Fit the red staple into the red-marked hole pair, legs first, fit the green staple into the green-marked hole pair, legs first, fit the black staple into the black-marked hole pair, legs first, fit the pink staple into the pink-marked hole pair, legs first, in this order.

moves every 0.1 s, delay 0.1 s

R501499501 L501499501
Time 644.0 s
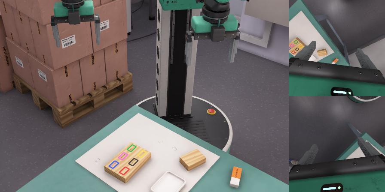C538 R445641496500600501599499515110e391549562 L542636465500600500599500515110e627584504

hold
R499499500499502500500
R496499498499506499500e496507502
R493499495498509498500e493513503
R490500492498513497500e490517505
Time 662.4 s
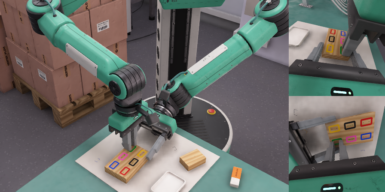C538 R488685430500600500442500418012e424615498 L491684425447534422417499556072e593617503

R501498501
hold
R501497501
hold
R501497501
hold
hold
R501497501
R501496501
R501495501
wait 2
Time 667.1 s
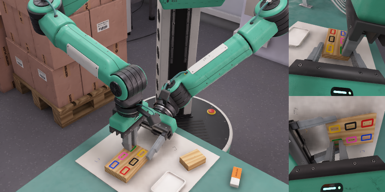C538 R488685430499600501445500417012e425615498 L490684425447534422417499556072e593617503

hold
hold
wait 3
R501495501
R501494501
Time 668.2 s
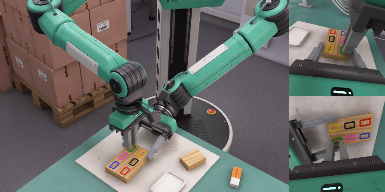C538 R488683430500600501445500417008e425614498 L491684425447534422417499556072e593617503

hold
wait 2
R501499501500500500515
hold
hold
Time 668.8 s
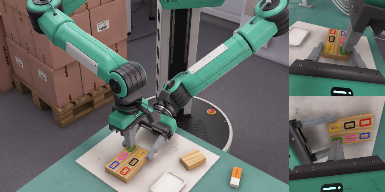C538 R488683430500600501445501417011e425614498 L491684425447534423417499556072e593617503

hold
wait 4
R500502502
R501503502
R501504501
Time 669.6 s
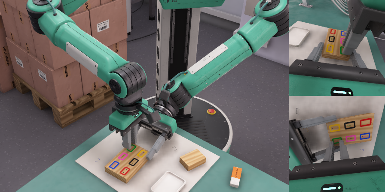C538 R488683430500600501445501417015e425614498 L491684425447534423417499556072e593617503

R501502501
R500502501
hold
R501500501
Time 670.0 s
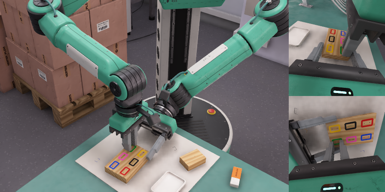C538 R488685430500600501445501417015e425615498 L491684425447534423417499556072e593617503

hold
hold
hold
hold
R501498501500500500495
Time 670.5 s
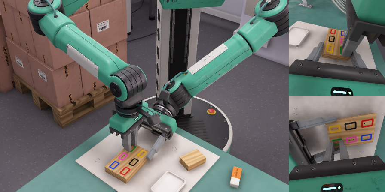C538 R488685430500600501445501417015e425615498 L491684425447534423417499556072e593617503

hold
hold
hold
R501499501500500500494
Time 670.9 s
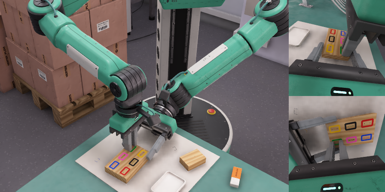C538 R488685430500600501445501417013e425615498 L491684425447534422417499556072e593617503

R501499501500500500494
R500499501500500500494
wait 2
R501498501
R501496501
R501495501
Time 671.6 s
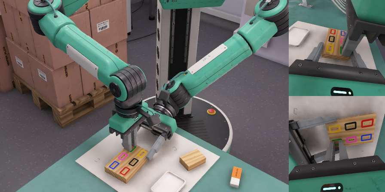C538 R488685430500600501445501417012e425615498 L490684425447534422417499556072e593617503

R501495501
R501494501
R501494501
hold
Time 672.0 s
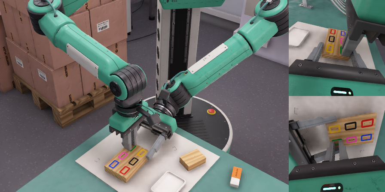C538 R488684430499600501445501417012e425615498 L490683425447534422417499556072e593617503

hold
R501494501
hold
R501493501
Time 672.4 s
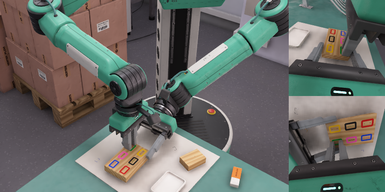C538 R488684430499600501445501417012e425615498 L490683425447533422417499556072e593617503

hold
hold
hold
R501493501
hold
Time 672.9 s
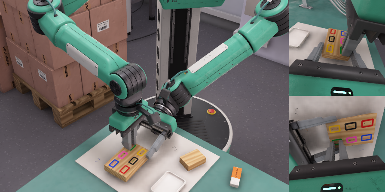C538 R488684430499600501445501417012e425614498 L490683425446533422417499556072e593617503

R502492501
hold
hold
R501493501
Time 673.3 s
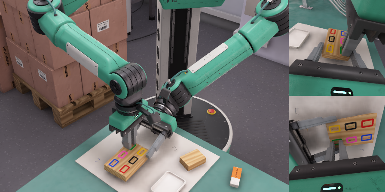C538 R488683430499600501445501417012e425614497 L490682425446533422417499556072e593617502

hold
hold
R501494501
R500495500
R499495499
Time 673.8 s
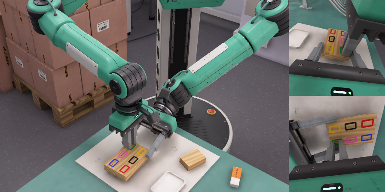C538 R488683430499600501445501417012e425614498 L490682425446533422417499556072e593617502

R499496498
hold
R499495499
hold
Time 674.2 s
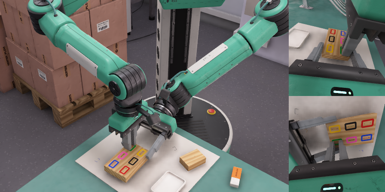C538 R488684429500600502445501416012e426614497 L490682424447533422417499556072e593617503

hold
R498495499
R497495497
R497495496
R496496496
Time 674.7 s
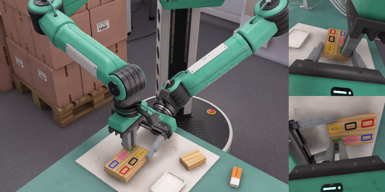C538 R488684429500600502445502416012e426614497 L490682424447533422417499556072e592617503

R495496496
R495496495498501501500
hold
hold
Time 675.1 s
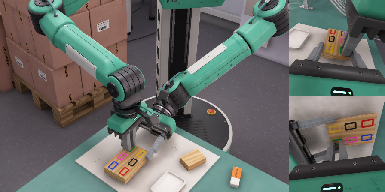C538 R488684428500600503446502416012e426615497 L490683424447533422417499556072e592617503

hold
R495495495
R494495494
R493494494
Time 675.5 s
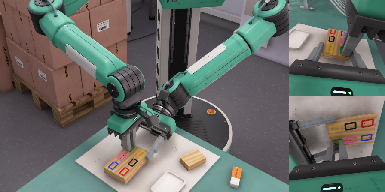C538 R488684428500600503446503416012e426614497 L490682423447533421417499555072e592617503

R493494493
R493494493 L504505509
R492494492
hold
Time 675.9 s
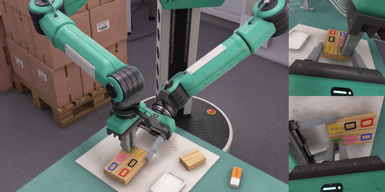C538 R487683427501600503446503416012e427614497 L490682423447532421417499555072e591617503

hold
hold
R495496496
R496497498
R497498500
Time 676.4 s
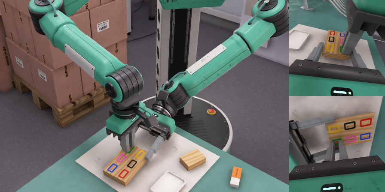C538 R487683427501600503446503416012e427614497 L490682423447532421417499555072e591618503

R498498501
R499499502
R500500502
R501500503
